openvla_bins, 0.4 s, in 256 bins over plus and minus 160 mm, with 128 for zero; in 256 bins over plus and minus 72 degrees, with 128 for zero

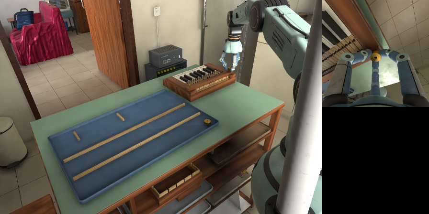R 371 -211 1216, 5 84 54, 89 20 -40, 22, tips 0 -18 146, 16 10 146, -16 10 146. Base. Camera 1415, -5 -84 -55

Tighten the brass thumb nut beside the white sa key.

128 128 128 133 196 173 13 128 128 128 128 128 128 128 128 128 128 128 128
